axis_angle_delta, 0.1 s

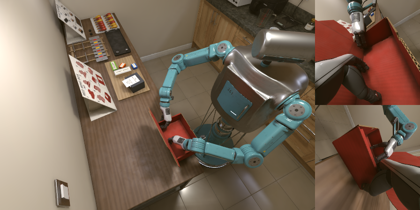R 526 -150 913, 45 -1 -89, 6 100 2, 4, tips 16 39 123, 21 57 124, 5 58 123. L 508 19 897, 1 -1 -100, -44 90 -1, 74, tips 16 0 124, 21 -89 125, 4 -89 125. Base. Camera 790 285 1897, -26 -49 -83, -88 48 -1

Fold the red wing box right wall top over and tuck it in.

right position: 0.1 0.1 -0.1; rotation: 0.83 -0.32 0.46 6.6; gripper: 0.0; thumb: 0.2 2.3 -1.0; index: -0.1 -1.1 -0.4; middle: 0.0 -0.6 -0.2
left position: -0.2 0.3 -1.2; rotation: 0.45 0.87 -0.18 0.8; gripper: 7.6; thumb: -0.1 0.0 0.1; index: 0.0 0.0 0.0; middle: 0.0 -0.3 0.1
base: 0.0 0.0 0.0
